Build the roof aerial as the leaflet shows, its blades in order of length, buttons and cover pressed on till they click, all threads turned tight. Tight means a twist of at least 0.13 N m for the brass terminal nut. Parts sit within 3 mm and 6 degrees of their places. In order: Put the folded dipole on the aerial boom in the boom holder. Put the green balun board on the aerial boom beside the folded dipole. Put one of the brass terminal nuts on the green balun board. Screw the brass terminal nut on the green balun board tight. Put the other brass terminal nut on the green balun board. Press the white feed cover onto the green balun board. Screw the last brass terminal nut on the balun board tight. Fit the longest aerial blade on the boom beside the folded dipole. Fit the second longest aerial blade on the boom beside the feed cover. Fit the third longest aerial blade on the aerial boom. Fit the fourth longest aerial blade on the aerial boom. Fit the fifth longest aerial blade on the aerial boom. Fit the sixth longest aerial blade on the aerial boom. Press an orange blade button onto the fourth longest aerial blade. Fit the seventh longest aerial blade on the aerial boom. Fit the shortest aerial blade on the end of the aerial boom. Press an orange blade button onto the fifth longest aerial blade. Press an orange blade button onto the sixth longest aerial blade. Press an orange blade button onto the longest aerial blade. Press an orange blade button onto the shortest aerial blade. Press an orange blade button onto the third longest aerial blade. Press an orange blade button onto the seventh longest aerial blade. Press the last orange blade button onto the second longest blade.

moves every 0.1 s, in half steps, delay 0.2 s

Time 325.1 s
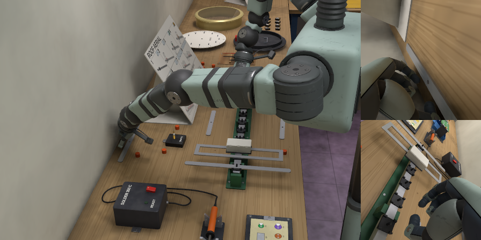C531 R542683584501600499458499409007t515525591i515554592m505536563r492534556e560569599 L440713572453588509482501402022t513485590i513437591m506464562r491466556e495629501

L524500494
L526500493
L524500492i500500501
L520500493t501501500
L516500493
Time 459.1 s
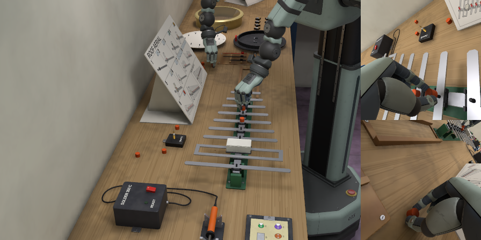C531 R527710717500600499507499400003t513528604i513550605m505537560r492534553e555615781 L542691586499600500582501557004t514473605i514450606m506462553r492464546e597581594

Ri502490497m500500497r500500498 L504500501
hold
Rm500500497r500500498 L503502503
L503506503
L504508501
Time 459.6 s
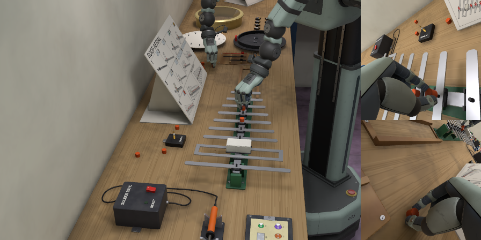C531 R527710717500600499507499400003t513528605i514550606m505537556r492534550e555615781 L543691586499600500582501557004t514473605i514450606m506462553r492464546e596581594

Rm500501498r500501498 L503508499
L503508499
L503510499
L503510499501500498500
Rt502510497r499501500 L503498499500500500500
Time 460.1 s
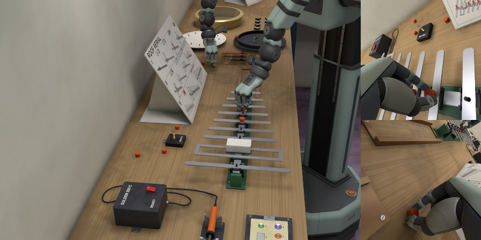C531 R527710717500600499507499400004t513528605i514550606m505538553r492535547e555615781 L543693586498600500582501557004t513473605i514451606m506462553r492464546e596583594

hold
L504494500500500500500
hold
hold
hold
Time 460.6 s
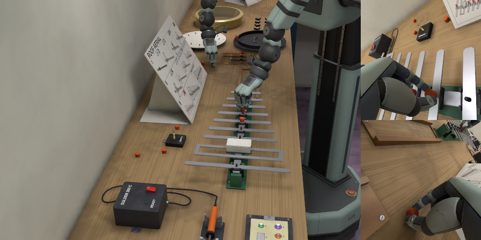C531 R527710717500600499507499400004t513528605i514550606m505538553r491536547e555615781 L543693586499600500582501557004t513473605i513450606m506462553r492464546e596583594

L504494500
L504488500
L504484500
L503486499
L500492500
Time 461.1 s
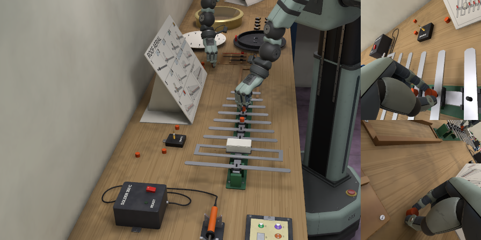C531 R527710717500600499507499400004t514528605i514550606m505538553r491536547e555615781 L543692586499600500582501557004t513473605i513450606m506462553r492464546e596582594

L500496500
hold
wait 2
L504500500
L503504499
L503506499
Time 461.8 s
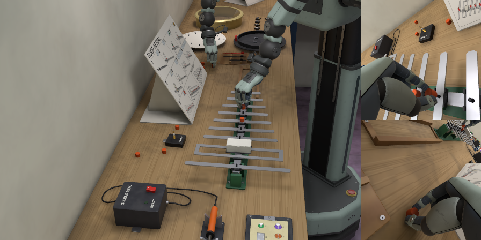C531 R527710717500600499507499400004t514528605i514550606m505538553r491536547e555615781 L543690586499600500582501557004t513473605i513450606m506462553r492464546e597581594

L502506501
L502506501
L504508500
L504508500
L503508499
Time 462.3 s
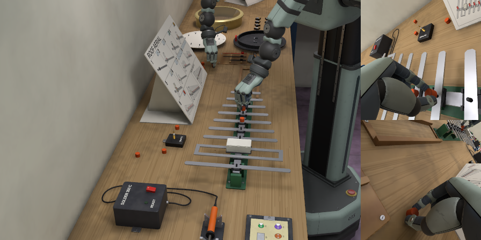C531 R527710717500600499507499400004t514528605i514550606m505538553r491536547e555615781 L543691586499600500582501557004t513473605i513450606m506462553r492464546e596582594

L503510499
L504510500
L504506501
hold
Lt502491497
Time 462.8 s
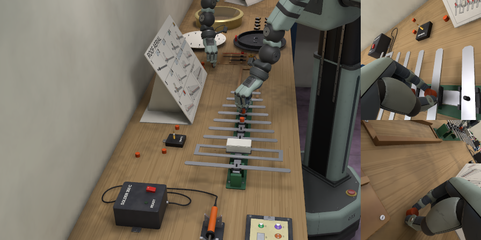C531 R527710717500600499507499400004t514528605i514550606m505538553r491536547e555615781 L543694586499600500582501557004t513473605i513450606m506462553r492464546e595584594

hold
Lt502493498i501508497
L503498499t500498499i500503499
Lt499501500i501500500
Li500499500
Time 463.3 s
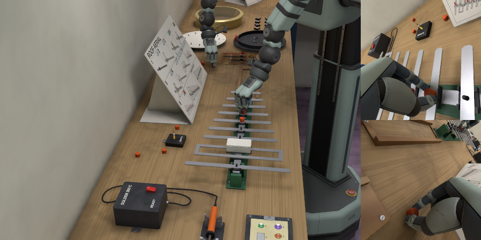C531 R527710717500600499507499400004t514528605i514550606m505538553r491536547e555615781 L543694586499600500582501557004t514472604i513449606m506462553r492464546e595584594

Lt500501500
Lt500501500i500499500
Lt500503500i500498500
Lt500506500i500493499m500501502r500501503
Lt500505500i499495499m500500505r500501504
